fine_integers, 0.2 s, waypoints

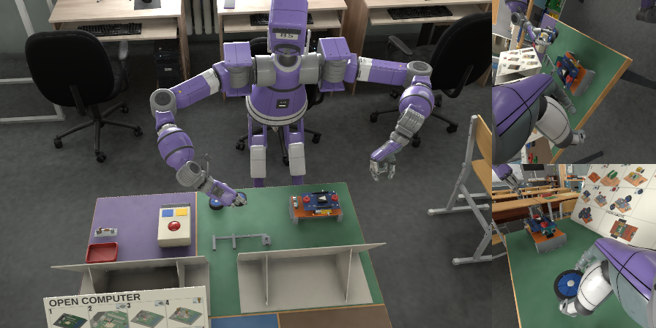R 462 -220 59, -36 46 -81, 76 65 3, 34, tips 16 14 124, 16 79 126, 6 45 63, -10 43 56. L 490 299 152, 48 12 -87, 5 99 16, 17, tips 15 -24 124, 15 -69 125, 7 -43 74, -10 -40 66. Base. Camera 1602 -276 1363, -71 5 -70, 8 100 -1
46199,-21978,5882,-10551,-23286,-3857,3352,1556,1380,12441,1569,7931,12551,637,4533,6270,-1022,4278,5555,49011,29905,15173,1192,26394,1940,1732,1512,-2392,12401,1499,-6933,12549,662,-4314,7392,-978,-4021,6604,0,0,0

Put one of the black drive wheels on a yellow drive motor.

46104,-19964,9669,-10103,-25219,-4349,1833,1756,4580,11641,1869,4731,11651,639,4462,6246,-1020,4264,5577,48998,29924,15177,1191,26393,1941,1719,1521,-2383,12400,1489,-6851,12470,652,-4387,7346,-978,-4021,6614,7,5,0
